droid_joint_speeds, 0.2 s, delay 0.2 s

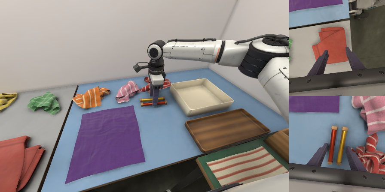R joints 101 31 -104 80 101 -83 -35, 540 -178 31, 0 0 -100, 99 -14 0, 63. L joints 129 82 -101 117 -72 111 -53, 331 389 168, 0 0 -100, -100 1 0, 60. Torso joints 210. Base. Head -15 42. Camera 151 -22 426, 72 -19 -67, -26 -97 0

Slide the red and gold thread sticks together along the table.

[-0.07, 0.00, -0.01, 0.00, -0.05, 0.06, 0.01, 0.51, 0.00, 0.00, 0.00, 0.00, 0.00, 0.00, 0.00, 0.53, 0.000, 0.000, 0.000, 0.00, 0.00, 0.00]
